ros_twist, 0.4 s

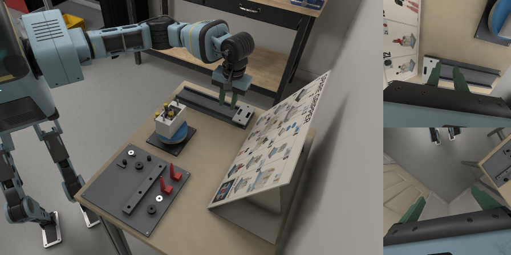R 428 -54 1186, 0 0 -100, 0 100 0, 110. L 380 687 949, 0 -1 -100, -84 -54 1, 29. Base. Camera 904 254 1554, -59 34 -74, 47 88 3

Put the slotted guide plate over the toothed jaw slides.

right_twist: {linear: {x: 0.000, y: 0.000, z: 0.000}, angular: {x: 0.00, y: 0.00, z: 0.00}}
right_gripper: {position: 0.110}
left_twist: {linear: {x: 0.012, y: 0.163, z: -0.099}, angular: {x: -0.01, y: -0.01, z: 0.00}}
left_gripper: {position: 0.029}
cmd_vel: {linear: {x: 0.000, y: 0.000}, angular: {z: 0.000}}
